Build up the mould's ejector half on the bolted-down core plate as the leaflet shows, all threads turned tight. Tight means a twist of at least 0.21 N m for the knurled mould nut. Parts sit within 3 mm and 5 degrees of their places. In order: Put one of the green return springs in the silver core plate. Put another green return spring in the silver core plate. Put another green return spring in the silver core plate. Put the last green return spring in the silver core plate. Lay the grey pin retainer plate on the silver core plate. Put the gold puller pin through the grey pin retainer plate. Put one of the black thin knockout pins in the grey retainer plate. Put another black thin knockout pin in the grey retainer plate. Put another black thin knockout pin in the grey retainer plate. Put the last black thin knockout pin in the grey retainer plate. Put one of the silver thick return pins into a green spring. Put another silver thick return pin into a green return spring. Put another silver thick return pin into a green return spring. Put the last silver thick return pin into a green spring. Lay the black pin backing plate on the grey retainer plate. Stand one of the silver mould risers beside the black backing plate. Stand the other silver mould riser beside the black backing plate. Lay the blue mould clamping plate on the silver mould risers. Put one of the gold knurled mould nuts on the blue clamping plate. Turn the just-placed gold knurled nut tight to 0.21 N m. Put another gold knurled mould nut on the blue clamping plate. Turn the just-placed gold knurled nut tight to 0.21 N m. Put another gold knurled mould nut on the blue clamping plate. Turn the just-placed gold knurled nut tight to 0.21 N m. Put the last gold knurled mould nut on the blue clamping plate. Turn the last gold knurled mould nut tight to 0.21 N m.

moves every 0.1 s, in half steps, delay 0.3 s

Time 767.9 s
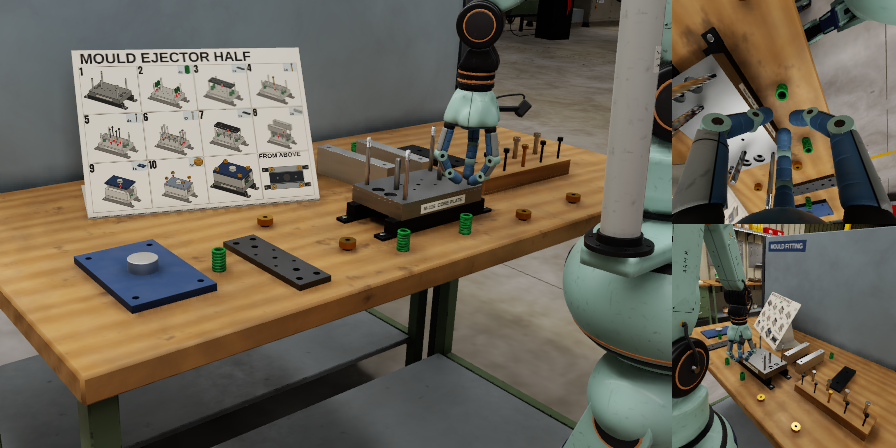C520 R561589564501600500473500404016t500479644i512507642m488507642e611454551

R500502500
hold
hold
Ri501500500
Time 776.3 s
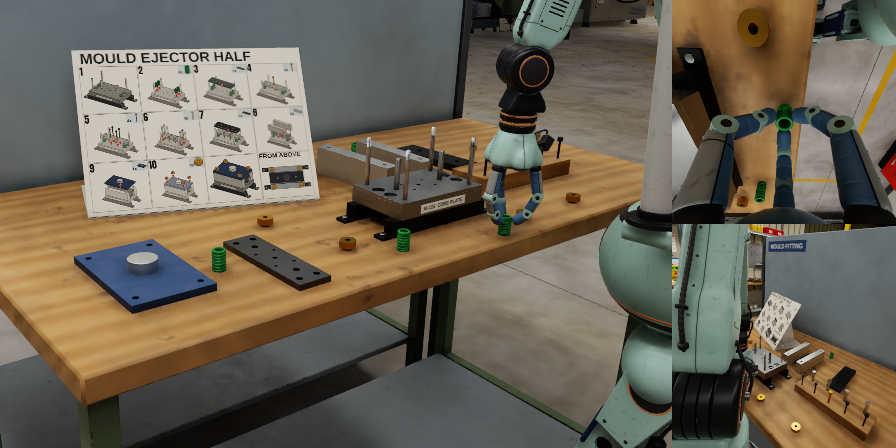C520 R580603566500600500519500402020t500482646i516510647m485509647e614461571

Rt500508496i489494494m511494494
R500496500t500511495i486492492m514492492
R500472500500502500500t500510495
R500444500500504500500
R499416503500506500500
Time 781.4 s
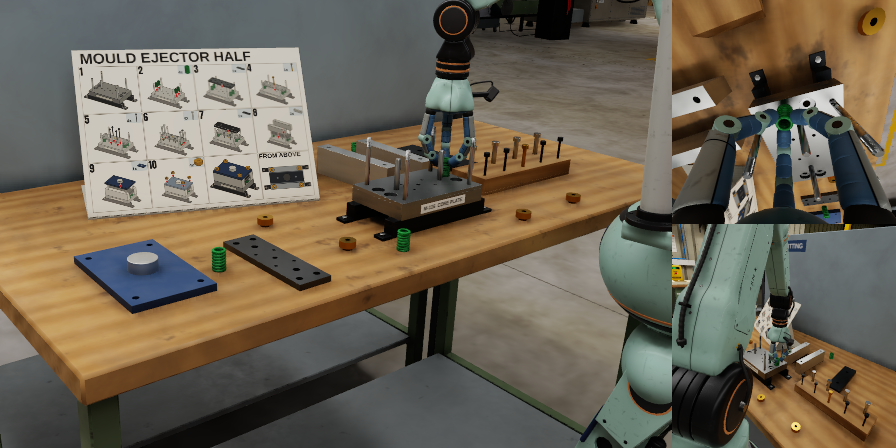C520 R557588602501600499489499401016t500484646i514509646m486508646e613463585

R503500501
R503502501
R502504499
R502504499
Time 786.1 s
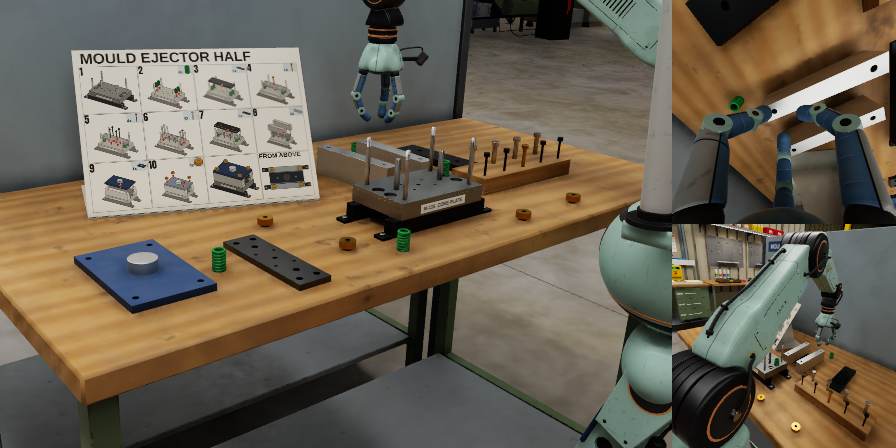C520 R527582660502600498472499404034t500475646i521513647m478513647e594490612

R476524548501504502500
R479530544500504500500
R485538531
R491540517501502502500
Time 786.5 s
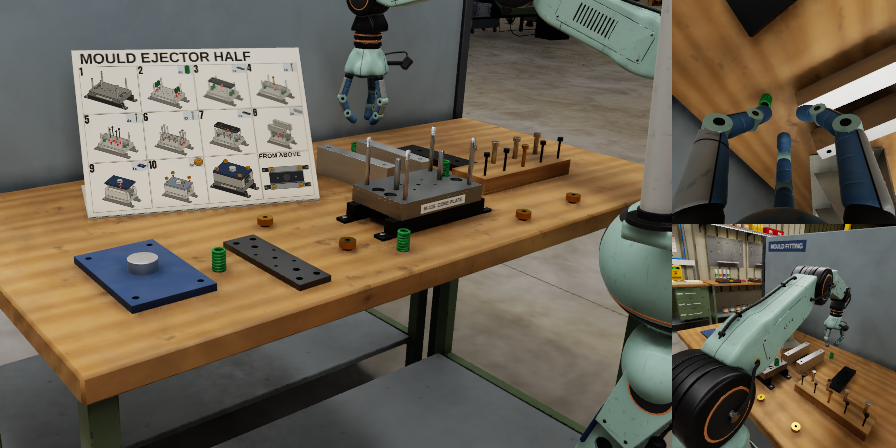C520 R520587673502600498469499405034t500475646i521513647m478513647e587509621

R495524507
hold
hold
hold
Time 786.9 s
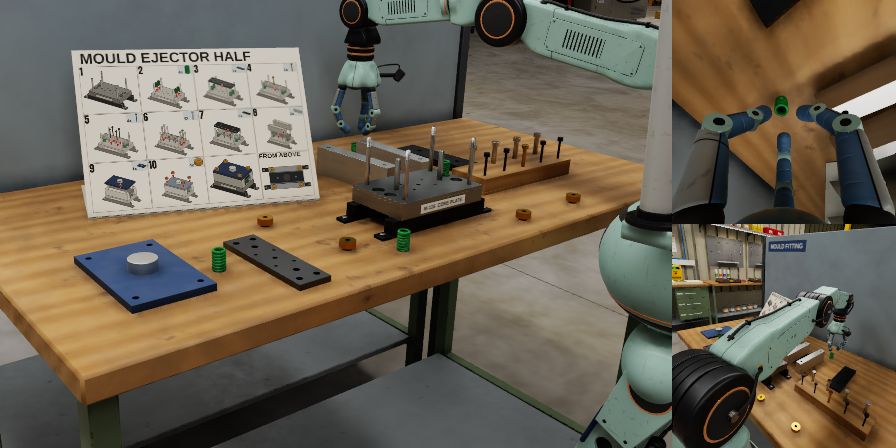C520 R517594679501600498467499406034t500475646i521513647m478513647e584527626

hold
R498518501
R498534501
R499538503
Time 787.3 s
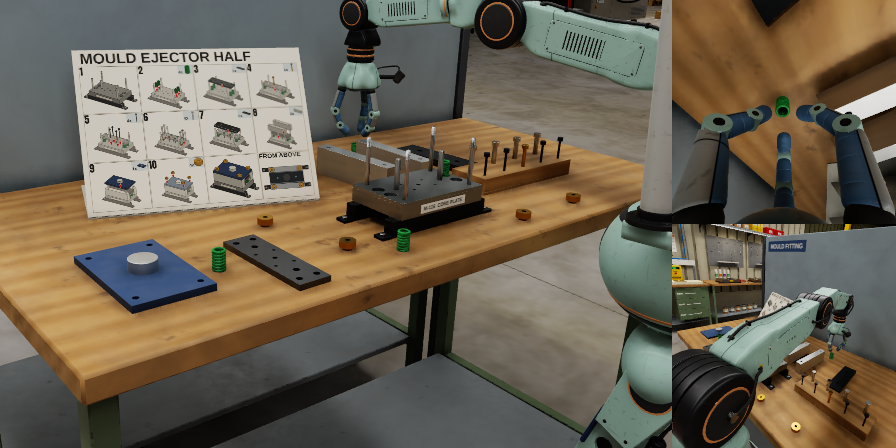C520 R517595679501600498467499406034t500475646i521513647m478513647e584528626

R499532503
R500520500
R500506500502500499500
hold
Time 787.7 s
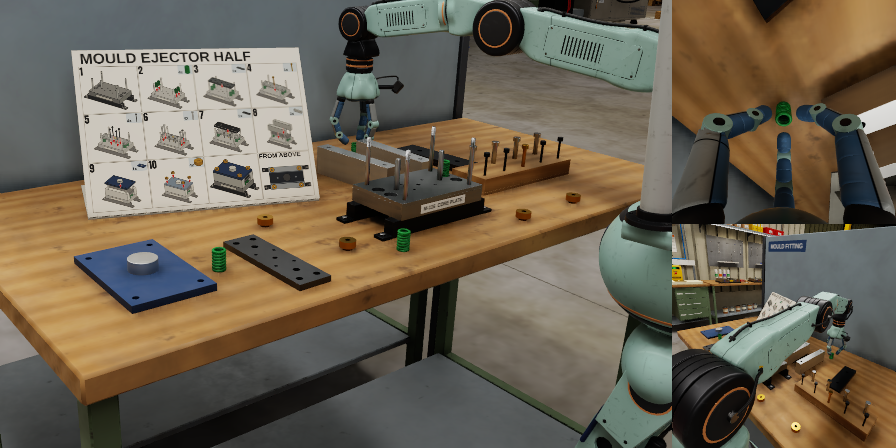C520 R517601680501600498467499406034t500475646i521513647m478513647e584531626

hold
Rt500504500i496497500m505497500
hold
Rt500504500i496497500
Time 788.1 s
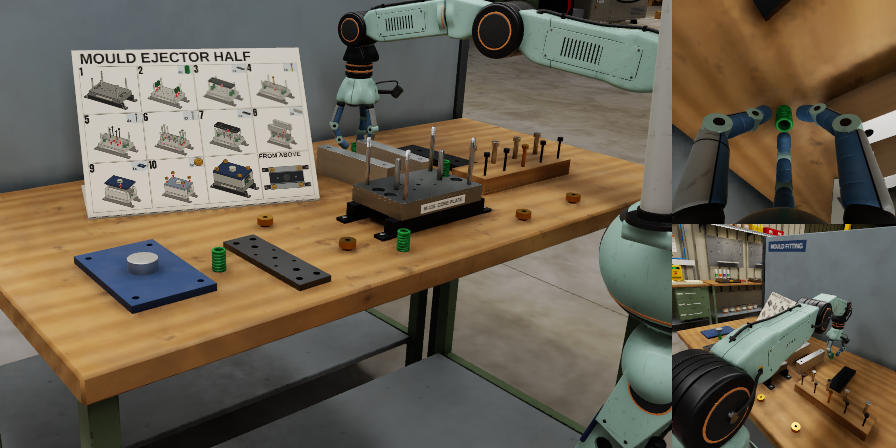C520 R517603680502600499467500406034t500475646i521513647m478513647e583532626

Rt500504500i495497500m505497500
Rt500504500i495498500m505497500
Rt500504500i495498500m505497500
Rt500504500i499500499m501499499
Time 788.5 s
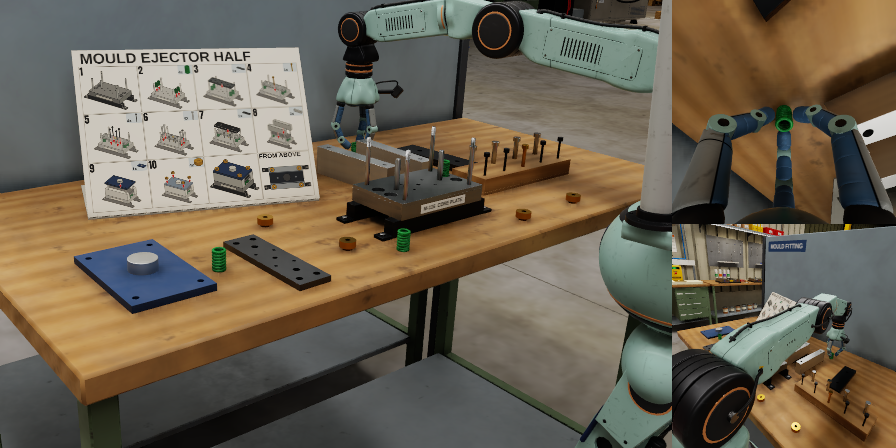C520 R517603680502600499467500406024t500480646i518510647m483510647e583532626

Rt500503499i495497497m506497497
Rt500507496i489494494m511494494
Rt500510495i485491492m515491492
R500496500
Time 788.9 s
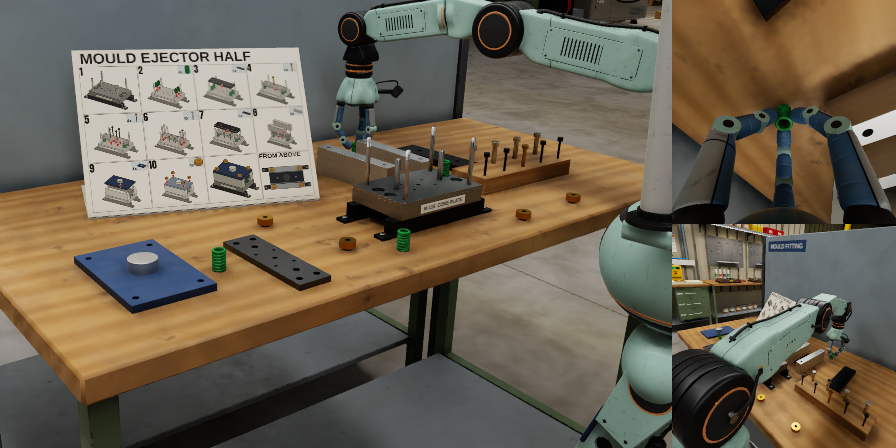C520 R517603680502600499467500406019t500483647i515509647m485509647e583532626

R500474500
R502446496500498500500i486493493
R509422488500494500500t500506497i491496496m509495495
R516404479500490500500
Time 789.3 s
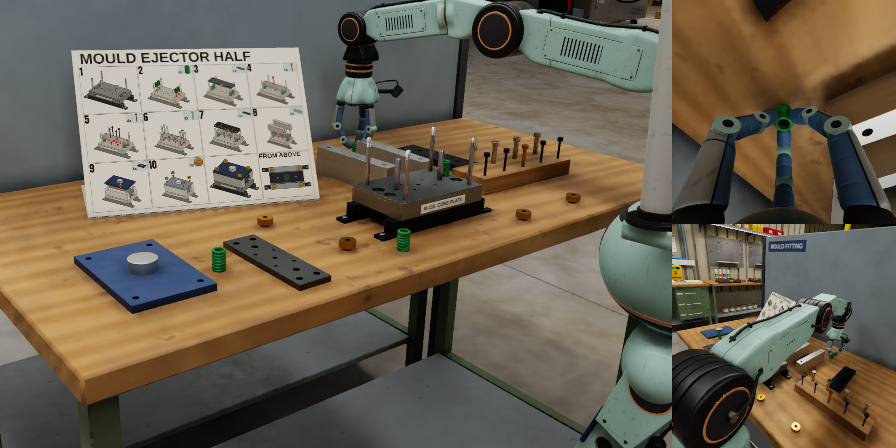C520 R517602680502600499467500406016t500483646i514507646m486508647e583532626

R522398467500488500500t500507497i490495495m510494495
R529406454497488499500t500508496i488494494m511493494
R534416439497488499500t500509496i487493493m513493493
R538426430500488500500t500510495m513492492
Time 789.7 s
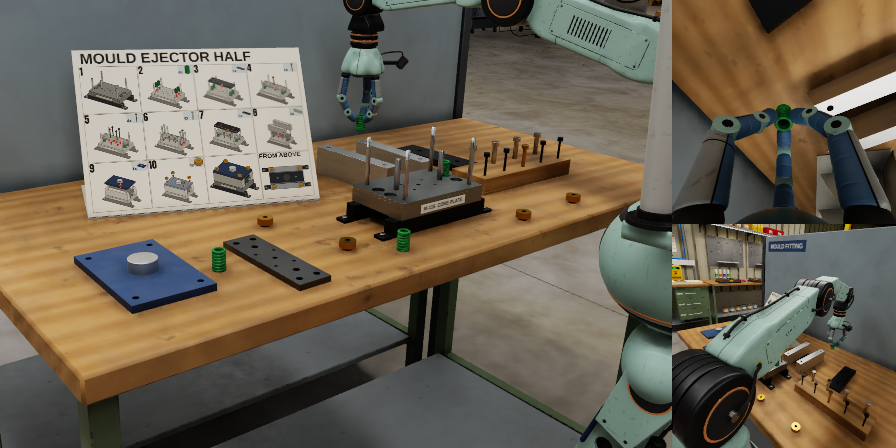C520 R520584677501600500472500404017t500483646i514508646m486508647e586517624

R545438417499488498500i486493493
R548454411499488498500
R548468406499486498500
R549480403497488499500
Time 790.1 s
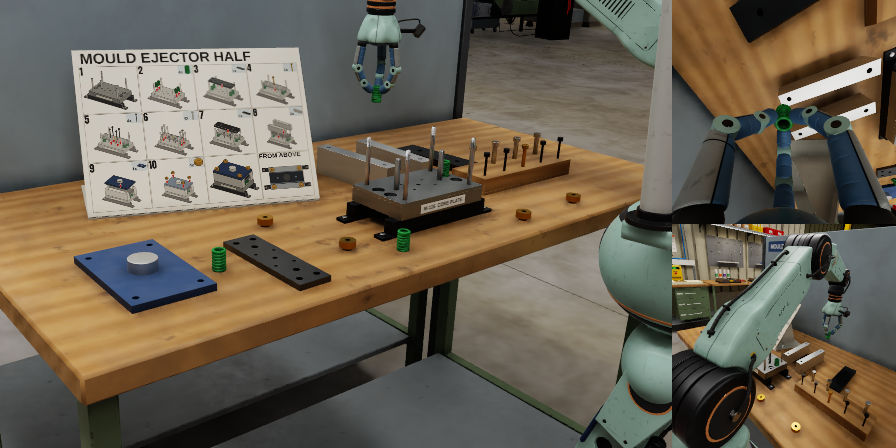C520 R528566663501600500481500402016t500483646i514507646m487508646e594491614

R548490402497488499500
R549496399499488498500
R549498399499488498500
R549500399497488499500
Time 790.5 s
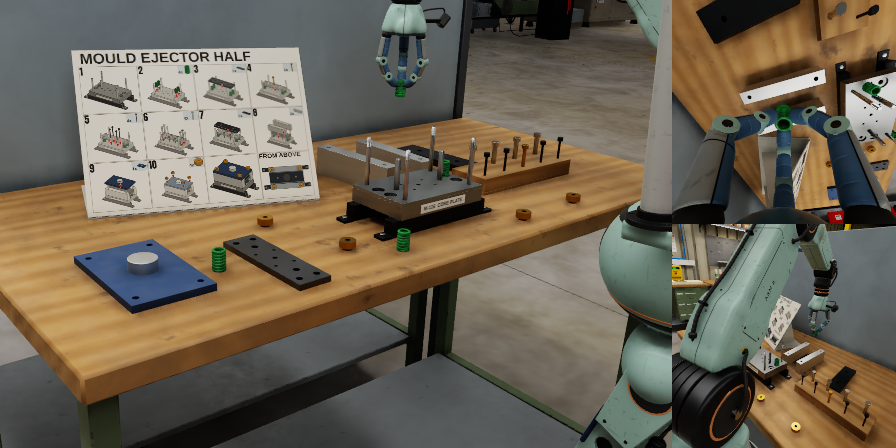C520 R539560642501600499490499400016t500483646i514507646m487508646e606472601

R548500402497488499500
R545500408497488499500
R535502423499490498500
R527502439499492498500
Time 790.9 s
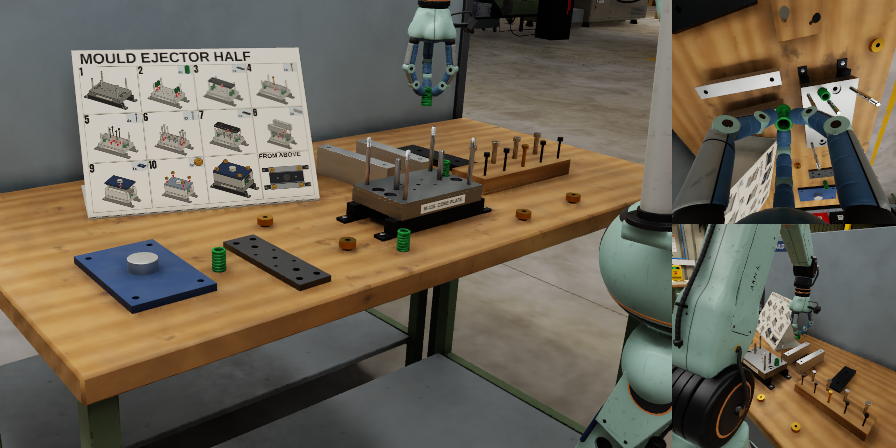C520 R550560620501600499500499400016t500483646i514507646m487508646e619461588

R525506447497494499500
R525510451497494499500
R520522459500494500500
R514534467500494500500
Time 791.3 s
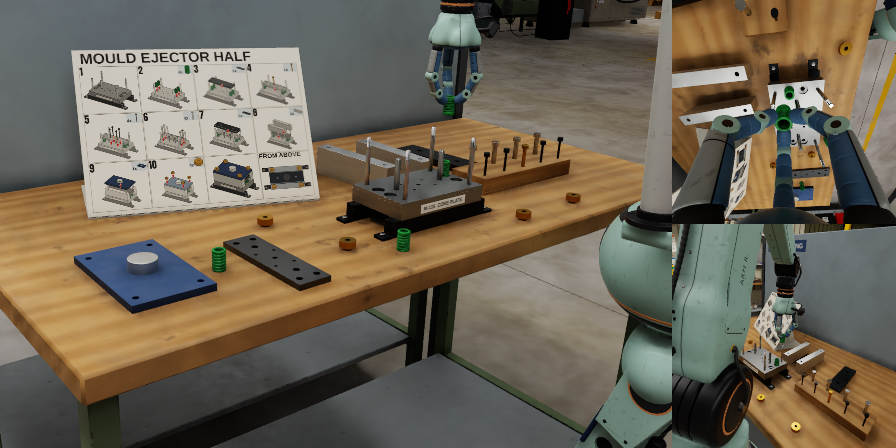C520 R558561604501600499507499400016t500483646i514507646m487508646e628456580

R508546482
R502548495
R500530500
hold
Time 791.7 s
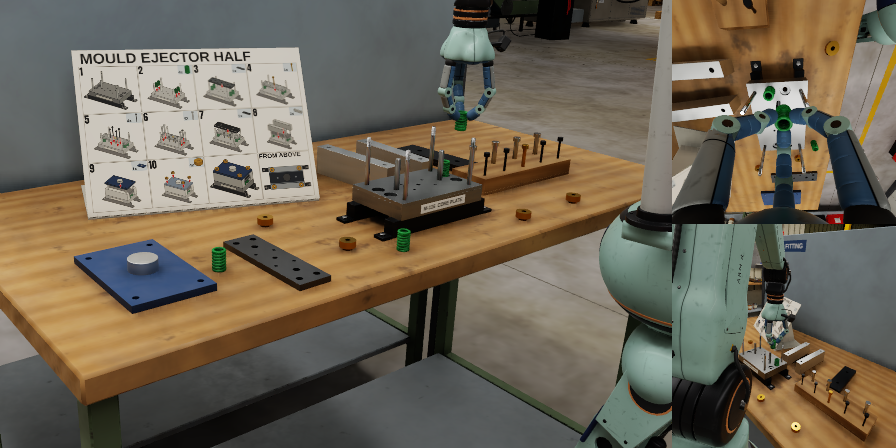C520 R562567596502600499511499401016t500483646i514507646m487508646e631455578

hold
hold
hold
R500514500
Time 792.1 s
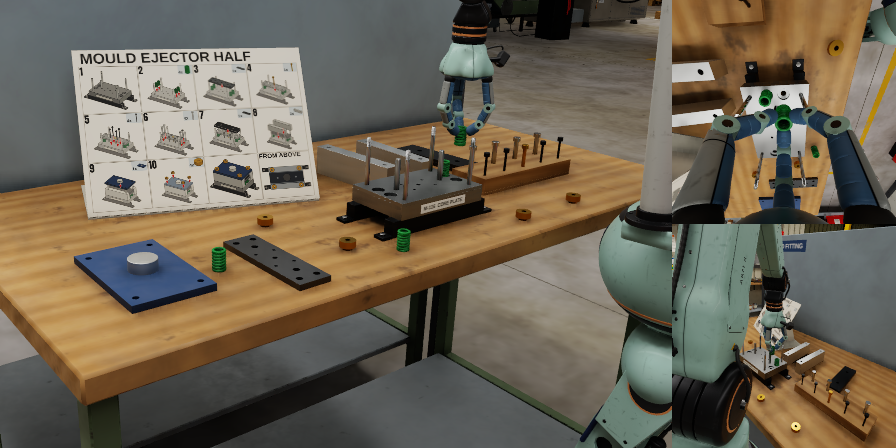C520 R562572595502600499511499401016t500483646i514507646m487508646e627456579

R499530498
R499542498
R499546498
R500548500
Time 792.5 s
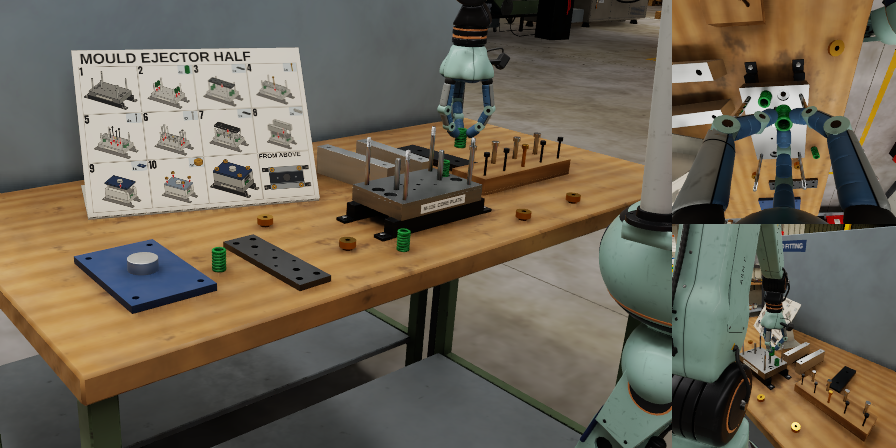C520 R563574595502600499511499401016t500483646i514507646m487508646e627456579

R500546500
R500528500m512493493
hold
R500500500
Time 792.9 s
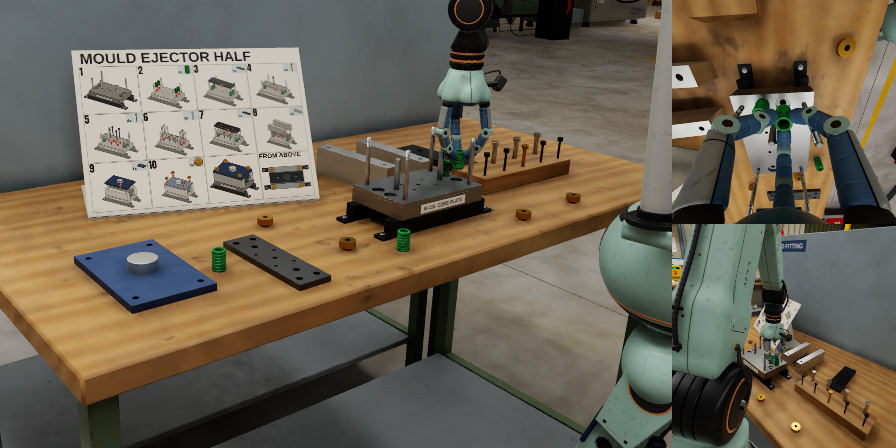C520 R562584595502600499511499401016t500483646i514507646m487508646e620459581

hold
hold
R501504502
R501508502
R500510500
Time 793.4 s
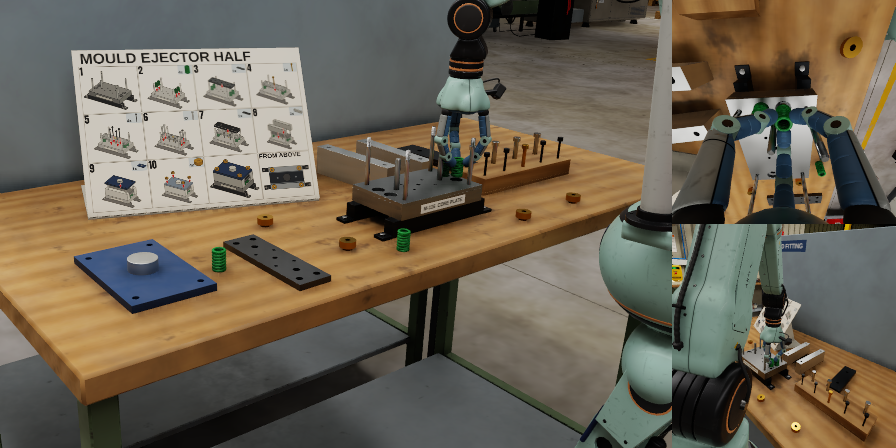C520 R562587595502600499511499401016t500483646i514508646m486508646e618460582

R497508499
R500504496
R504500495
R505500502
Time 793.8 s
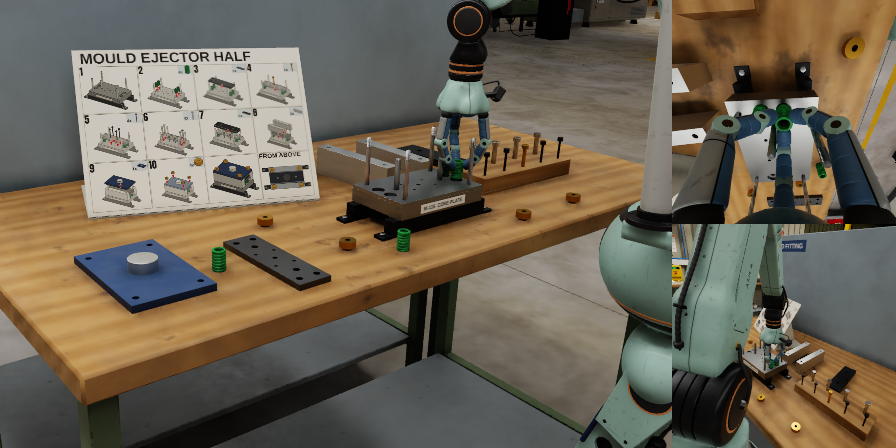C520 R562588595502600499511499401016t500483646i514508646m486508646e617461582

R502500508
R497500506
R492500502
R494500497
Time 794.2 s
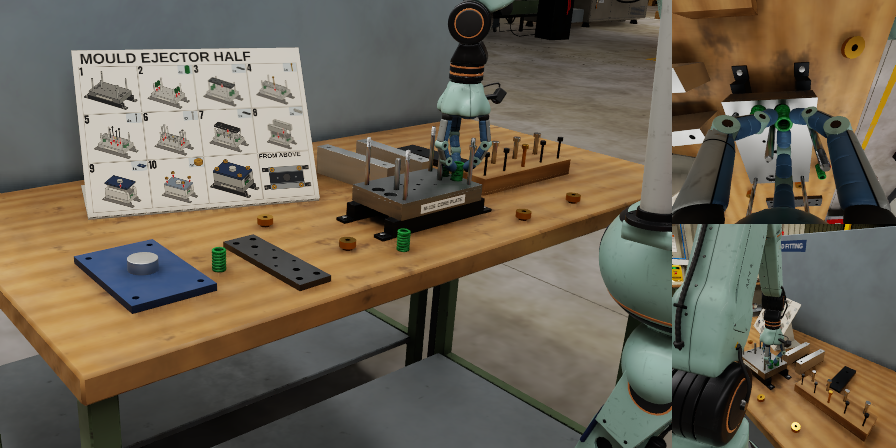C520 R563589595502600499511499401016t500483646i514508646m486508646e617461582

R497500495t500508497i488494494m510493495
R501500497t500506497i490496495m508494496
R503502501
R503504501m509495496
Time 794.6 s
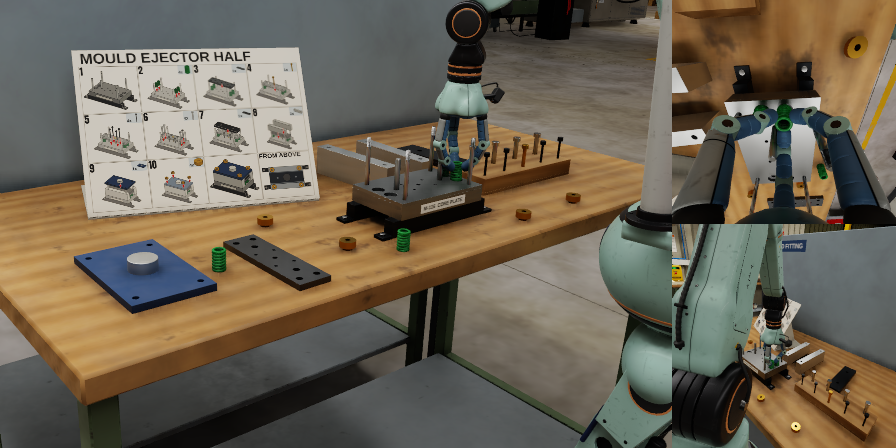C520 R562589595502600499511499401016t500483646i514508646m486508646e616461582

R503504501t500507497
R500502500
R500502500
hold
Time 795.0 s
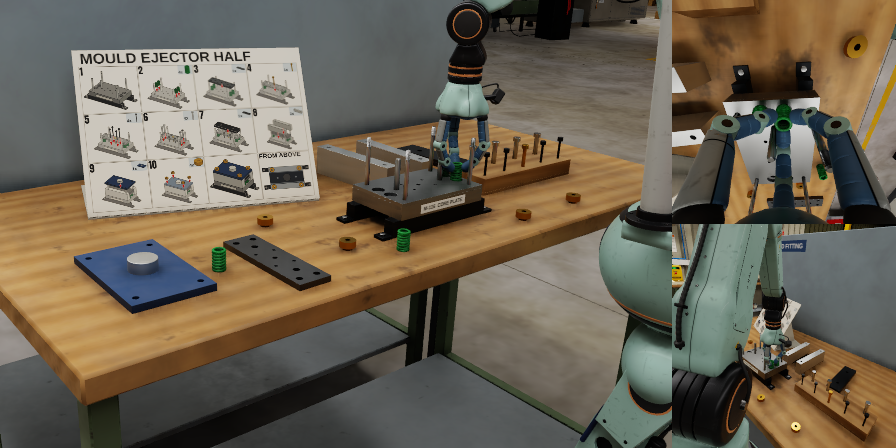C520 R562589595502600499511499401017t500483646i514508646m486507647e616461582

hold
hold
Rt500503499i495497498m505497498
Rt500499500i499500500m501500500
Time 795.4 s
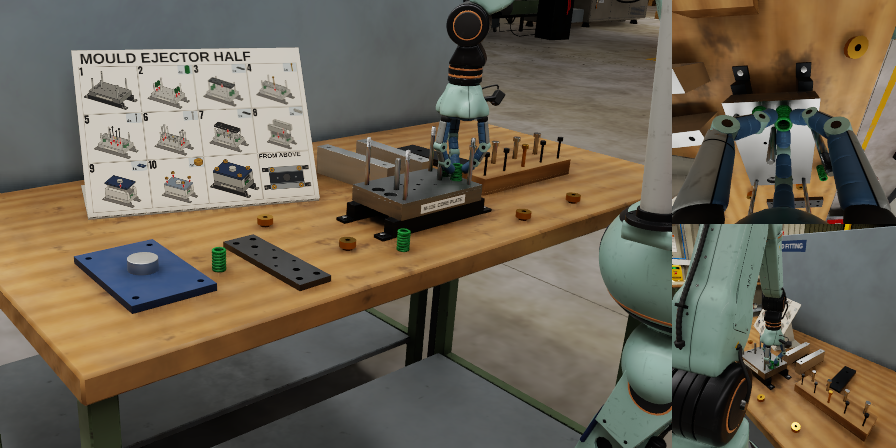C520 R562590595502600499511499401017t500483646i513508646m485508647e616461582

Rt500498500i502501500m498501500
Rt500496500i503502500m497502500
hold
Rt500498500
Rt500501500i502501500m498502500
Rt500501500
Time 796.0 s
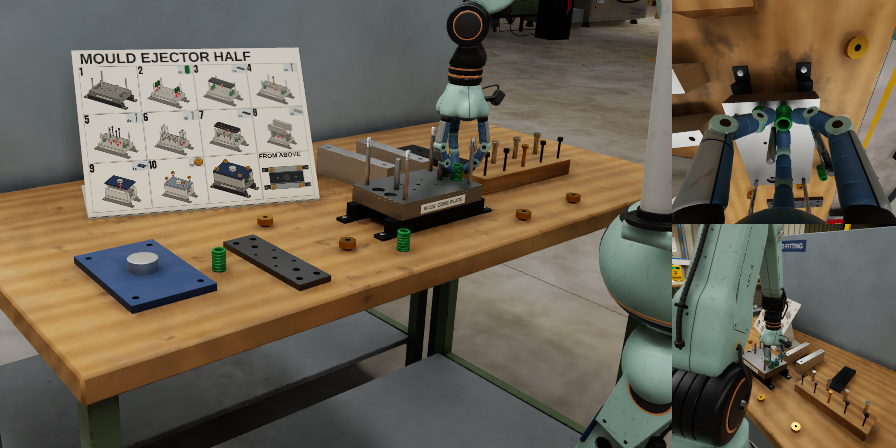C520 R562590595502600499511499401021t500481646i515509647m484509647e616461582

hold
hold
R500488500
R500468500
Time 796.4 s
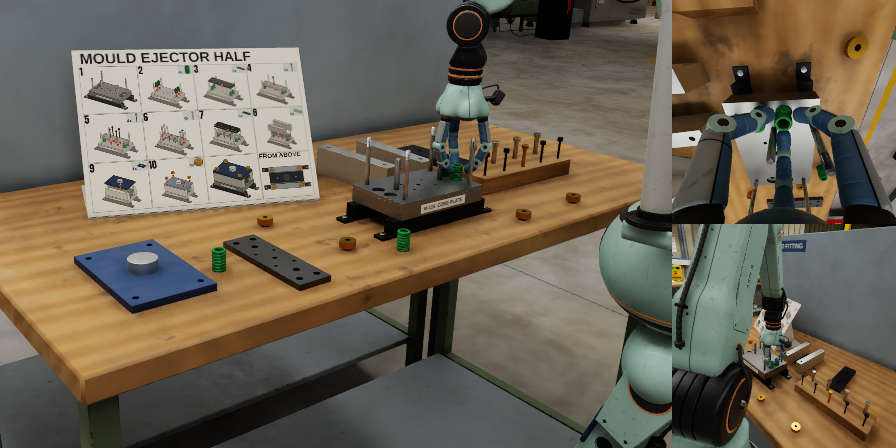C520 R562590595502600499511499401026t500480646i518511647m481511647e616461582

R500452500t500499500
R500442500i501500500
R500440500
R500446500
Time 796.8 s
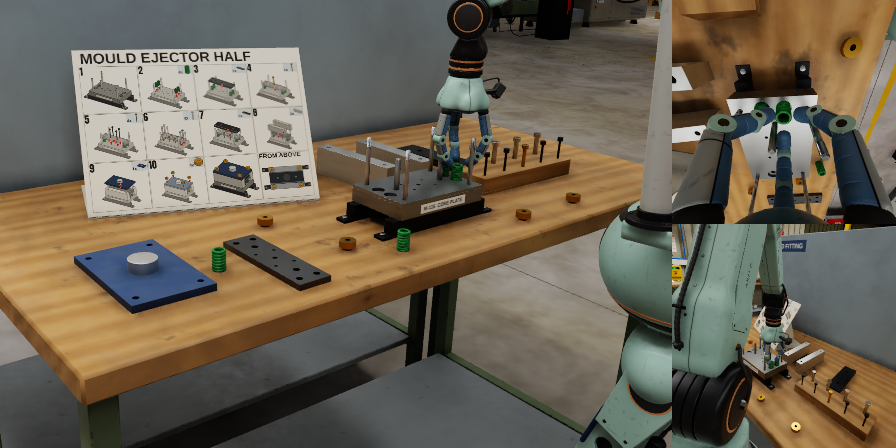C520 R562585595502600499511499401026t500480646i518511647m481511647e618460582

R500464500
R500484500t500499501
hold
hold
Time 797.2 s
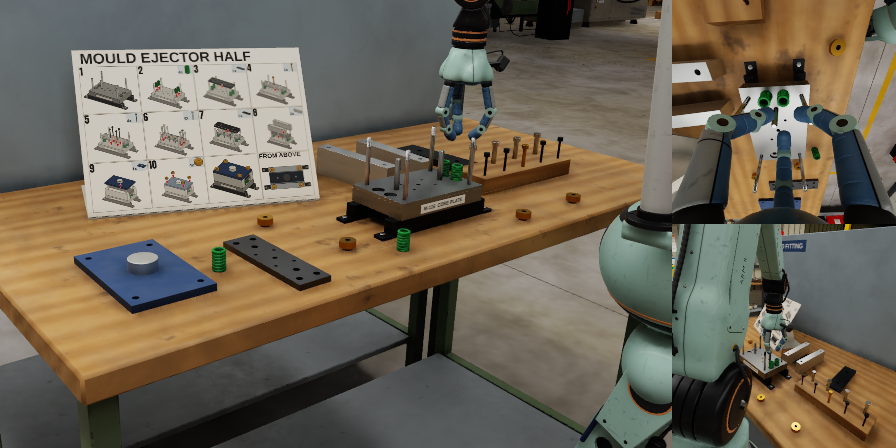C520 R562573595501600499511499401027t500479646i519511647m481511647e626457579

hold
R494478490500496500500t500497500i503502500m498501500
R487456477500492500500
R476458458498492501500
R466472439498492501500
